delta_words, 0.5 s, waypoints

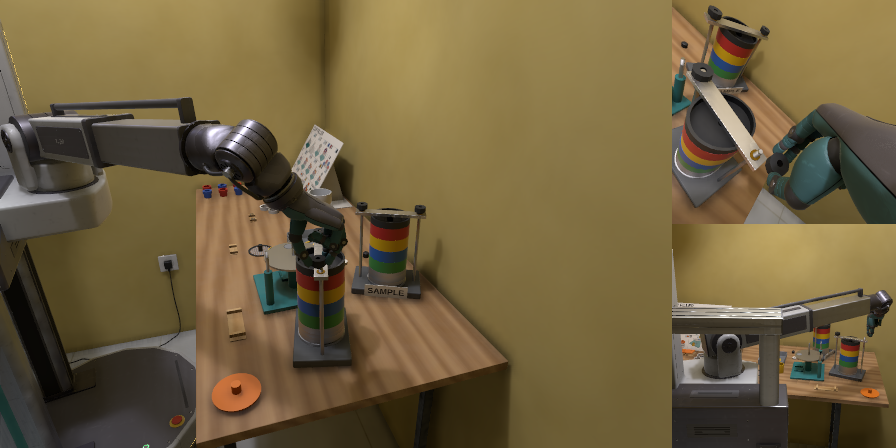R -30 335 613, 0 100 -1, 92 1 39, 20, tips 15 29 122, 24 64 123, 6 63 122, -8 29 64, -17 31 56. Base. Camera 1376, 0 40 91, 100 0 0

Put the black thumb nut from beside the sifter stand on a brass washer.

R right 4 up 11 away 24 tipaway 1 ccw 5 close 15t502518494i499491498m499492497r500500499l500500501 B500500500
